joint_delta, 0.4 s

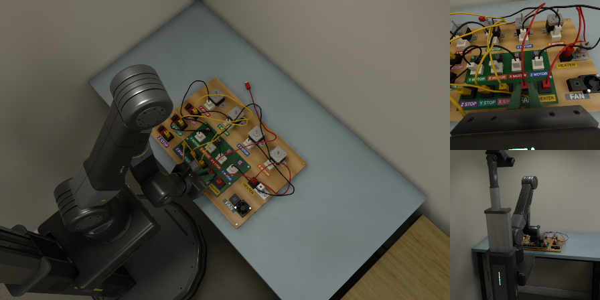R joints 15 46 140 -13 -48 -2, 389 -113 45, 67 0 -74, -1 -100 0, 13. Torso joints 430. Base. Camera 230 -498 1237, 20 32 -93, 74 -67 -7

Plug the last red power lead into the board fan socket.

R500500500500500500514 B500500500
